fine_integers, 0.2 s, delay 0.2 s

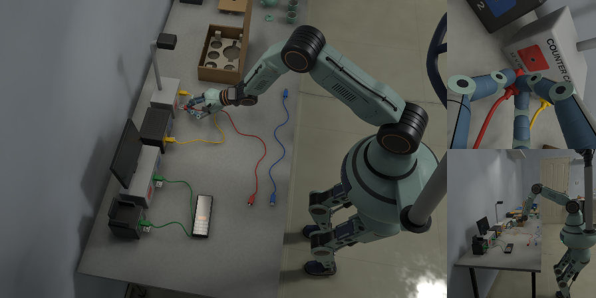R 655 -232 63, 87 -7 -49, 18 -88 44, 5, tips 0 -16 145, 1 0 144, -13 8 146. Base. Camera 446 743 1338, 4 -53 -85, -100 -9 1
65452,-23199,6251,24194,5505,13829,528,0,-1591,14532,59,26,14378,-1321,785,14567,0,0,0

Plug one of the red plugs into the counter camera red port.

65618,-23369,6319,24170,5461,13830,0,-100,13,13733,-336,-167,14171,277,-918,13262,1,-1,1
